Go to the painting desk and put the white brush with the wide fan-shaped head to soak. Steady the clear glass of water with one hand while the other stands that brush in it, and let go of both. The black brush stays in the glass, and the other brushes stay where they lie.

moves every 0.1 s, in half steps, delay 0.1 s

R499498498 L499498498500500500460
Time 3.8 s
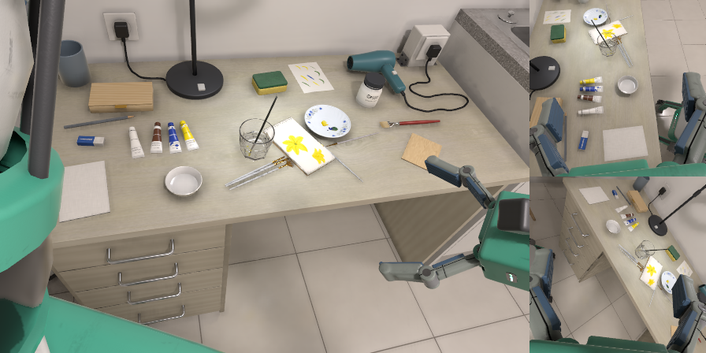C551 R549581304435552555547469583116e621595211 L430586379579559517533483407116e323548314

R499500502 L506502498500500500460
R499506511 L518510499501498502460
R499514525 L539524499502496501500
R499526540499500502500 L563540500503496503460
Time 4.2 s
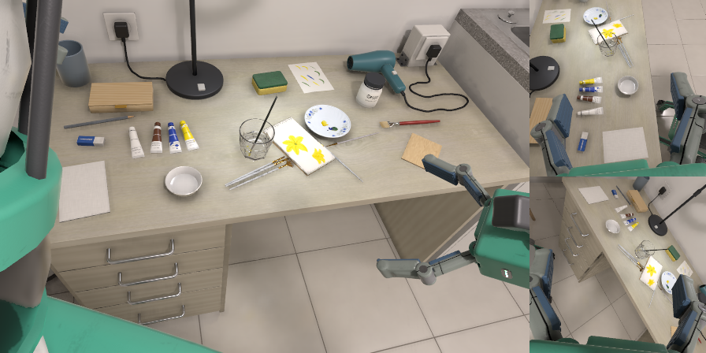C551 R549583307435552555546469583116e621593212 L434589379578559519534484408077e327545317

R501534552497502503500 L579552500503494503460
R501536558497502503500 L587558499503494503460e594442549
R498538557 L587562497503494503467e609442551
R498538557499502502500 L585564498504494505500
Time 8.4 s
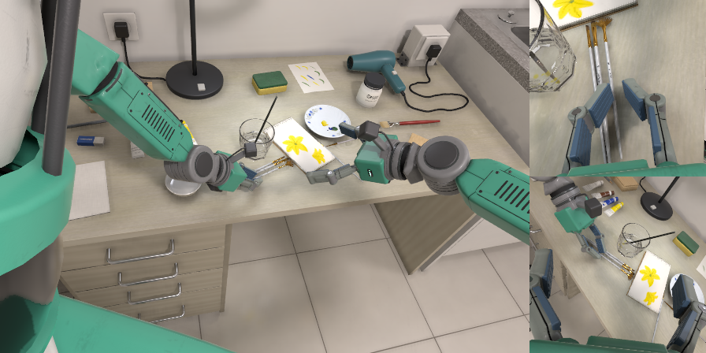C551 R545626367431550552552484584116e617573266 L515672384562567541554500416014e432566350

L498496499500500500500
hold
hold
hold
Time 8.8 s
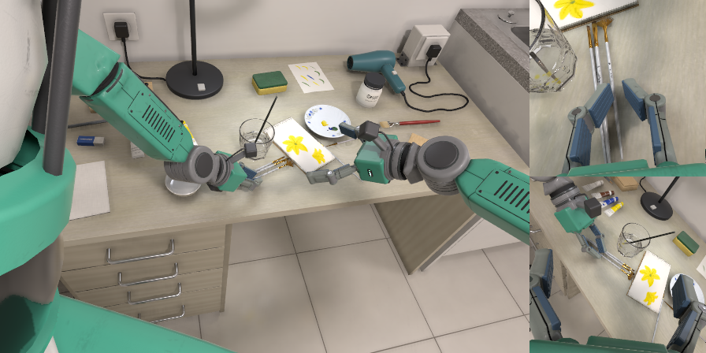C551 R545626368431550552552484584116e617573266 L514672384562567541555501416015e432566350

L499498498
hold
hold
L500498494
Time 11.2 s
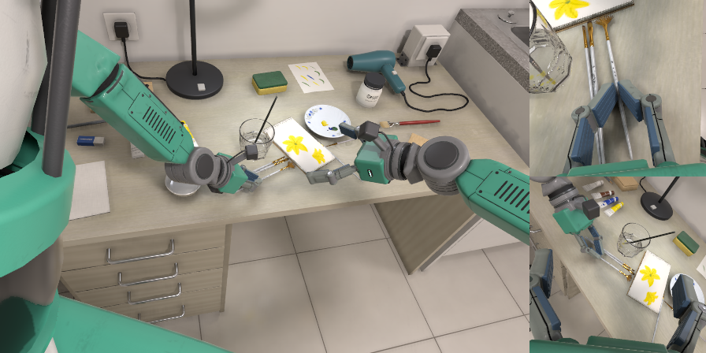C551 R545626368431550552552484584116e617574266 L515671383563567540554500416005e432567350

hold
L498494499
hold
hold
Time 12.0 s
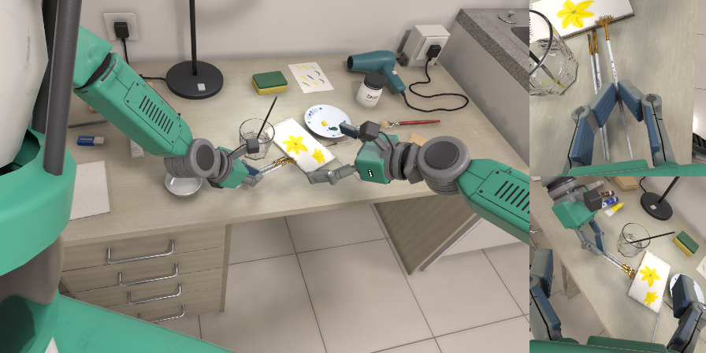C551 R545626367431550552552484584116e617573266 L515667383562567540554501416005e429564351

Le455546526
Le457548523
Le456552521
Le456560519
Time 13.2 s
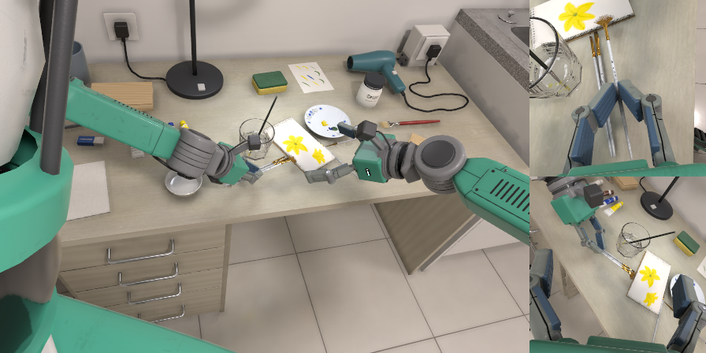C551 R544627369431550552552485584116e616574267 L515664384560570539550505414005e404593360

R487534541497502503500e483536547 L483414522514530546500e551352476
R486538544497502503500 L479410529515532552500e549376469
R484536544497502503500 L476408532516534554500e540414472
R481538543497502503500 L473412535514534554500
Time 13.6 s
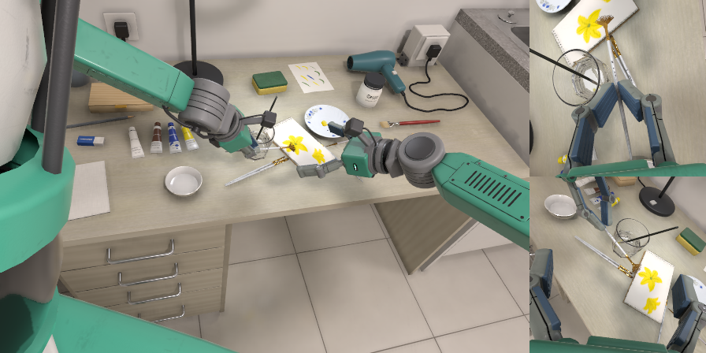C551 R542635378430549551553488584116e613580276 L511647389543583536525528407005e412566357

R481538543497502503500 L473420535513534552500
R481540543497502503500 L473426537513534552500
R479540542497502505500 L475432536514536554500
R478540540497502505500 L477440536516534554500
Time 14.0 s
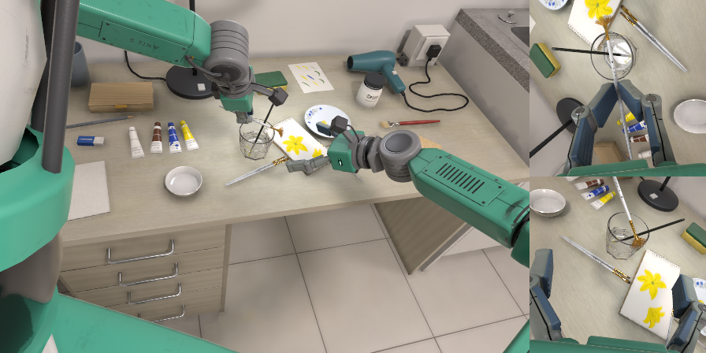C551 R538646389428549550554493584116e606589288 L506629398515591538483540410005e420555351

R476540538497502505500 L481450535515534552500
R475538536497502503500 L482460532515534552500e557512481
R474536531495504504500 L486472525516530547500e553516482
R476530524495504504500 L491484517514526540500
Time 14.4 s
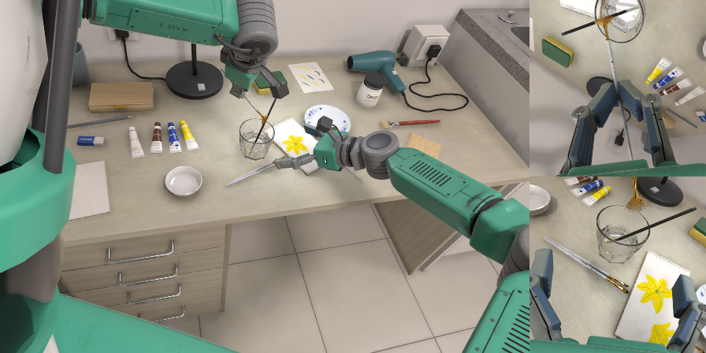C551 R533655397427548549555497583116e598597296 L503621405492588547448536423005e430555347

R480522516497502503500 L495490512511520530500
R486510508499502502500 L497494505506512519500
R490504503 L496496501503506510500
L498496499
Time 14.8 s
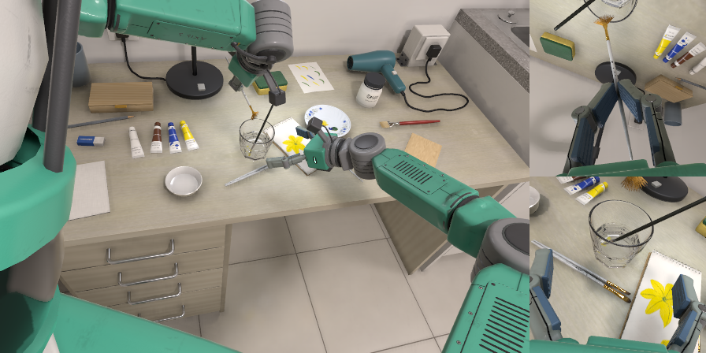C551 R531659400427547549556500583116e595600298 L503620407484584552435530430005e435556345

hold
L498496499502500499500
hold
hold
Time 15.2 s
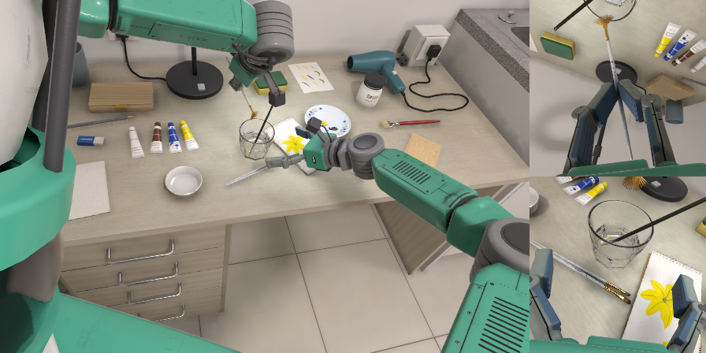C551 R530659400427547550556500583116e595600298 L503620407483583553434531431005e435556345

R490502503 L497498497
R480510510 L497500497
R462520520 L495502497
R448524530 L495504497
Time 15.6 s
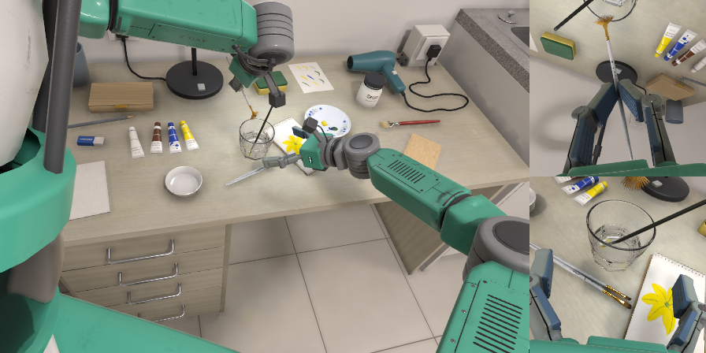C551 R528661402427547550556500583116e593601300 L503621407483583553434531431005e435556345

R445520531 L497504497
R448510530502500499463 L498506494501498502500
R461502522 L498506494
R475498514500500500500e470518513 L499506496
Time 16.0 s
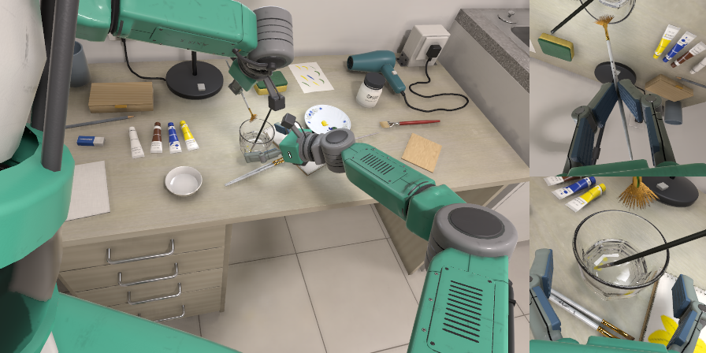C551 R517665409427547549556500583116e583605307 L503623407482583553435530431005e436556345

R487496506e483514507 L497504497
L497506497
L497506497
L498506499
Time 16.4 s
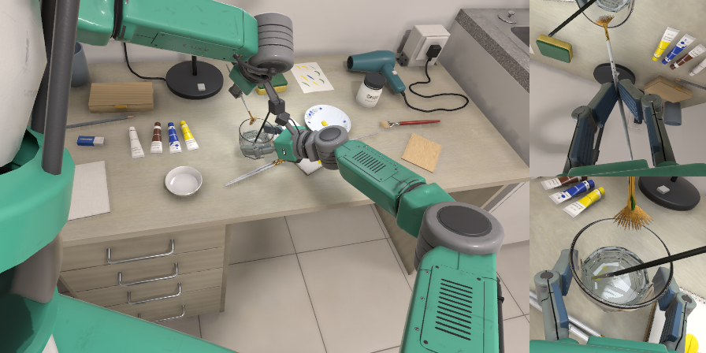C551 R515665410427547549556500583085e580607309 L503624406482583553435530431005e436557345

R498498499500500500493 L498518499501500502500
R498498499500500500504 L498536499
L497550497
L498552499
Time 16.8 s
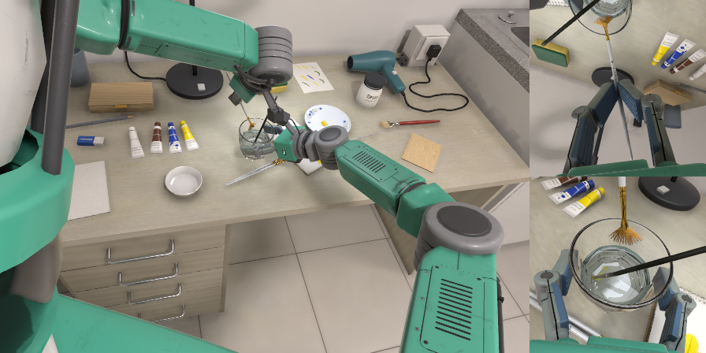C551 R515665410427547549556500583085e580607309 L503632406481583553434530431005e438562345

L496550499
L496544499
L497536497
L497524497501500498523
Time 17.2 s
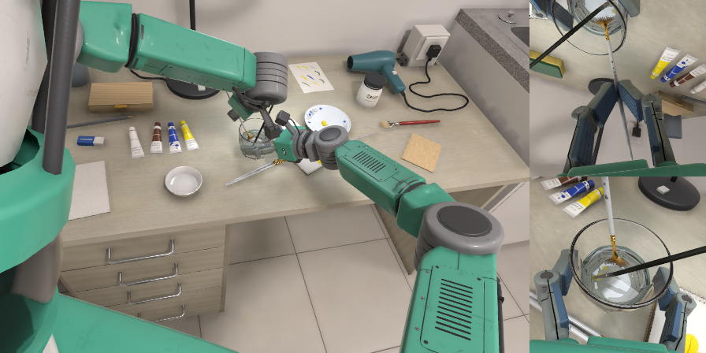C551 R515665410427547549556500583085e580607309 L503641407481583553435530431005e438566346

L498512499
L496504499500500500500
hold
hold
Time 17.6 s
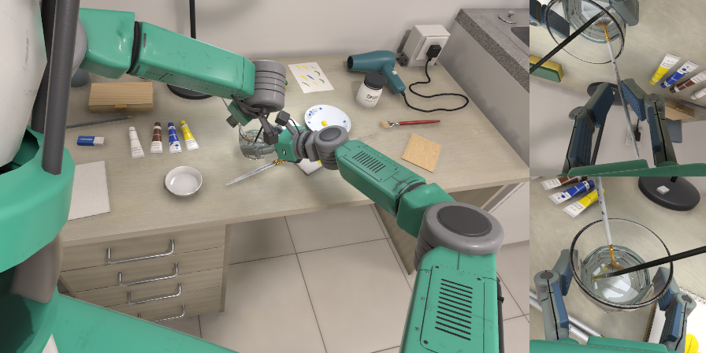C551 R515665410427547549556500583085e580607309 L502644406482583553435530431024e439568347

hold
hold
hold
R498498499500500500531 L500490494
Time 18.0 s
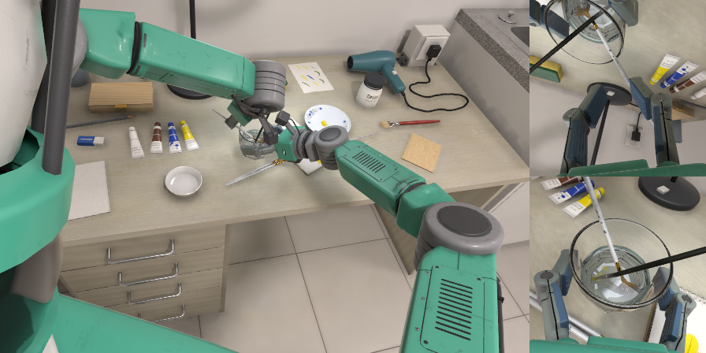C551 R515665410427547549556500583085e580607309 L502644406482583553435530431029e439568347

L500478487
L504462480
L507448473
R506494492 L508438471
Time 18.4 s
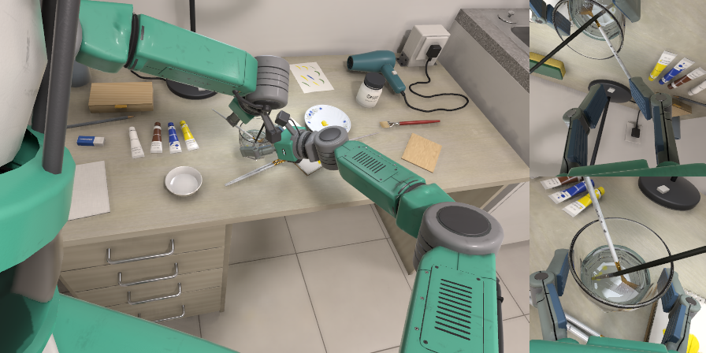C551 R515665410427547549556500583105e580607308 L504639404482583553435530431029e439565346

R516490485 L507434469
R536484473 L506432471
R550480464 L505432474
R561476459 L504438478
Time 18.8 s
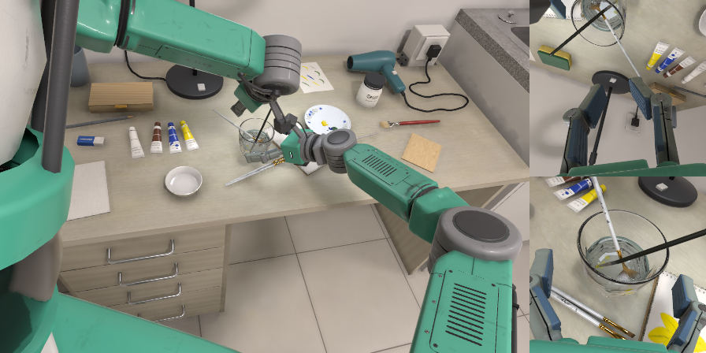C551 R521664406427547550556500583116e585606306 L506626398482583553435530431029e438557343

R558472458 L503450482
R556468458 L500464487
R549466462 L498476492
R536472473 L497488497
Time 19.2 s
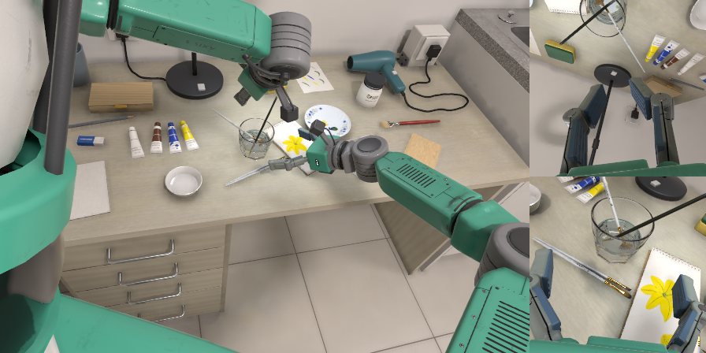C551 R534658398427547550556500583116e597601297 L507616395482583553435530431029e437551341

R520478484
R506488492
hold
R498496499
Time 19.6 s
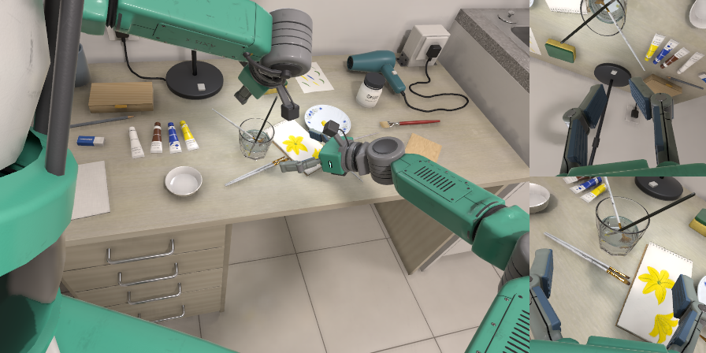C551 R538655395427547549556500583116e601597293 L507616395482583553435530431029e437550341

hold
hold
hold
hold
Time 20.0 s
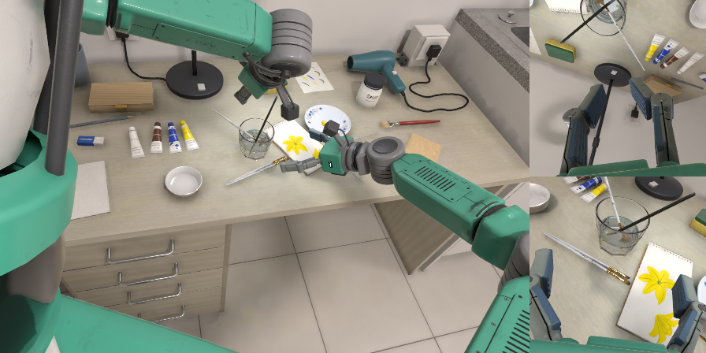C551 R538655395427547549556500583116e601597293 L507616395482583553435530431029e437550341

hold
hold
hold
hold
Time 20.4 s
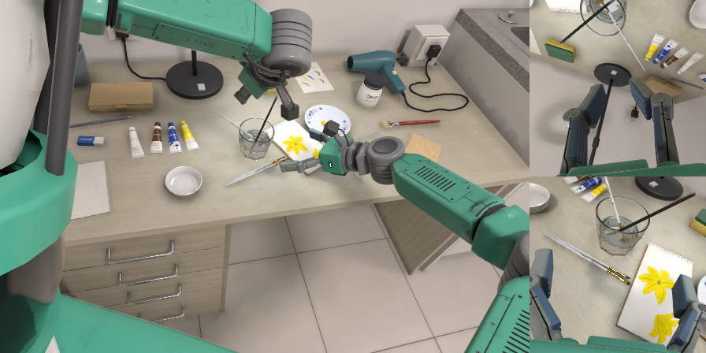C551 R538655395427547549556500583116e601597293 L507616395482583553435530431029e437550341

hold
hold
hold
hold
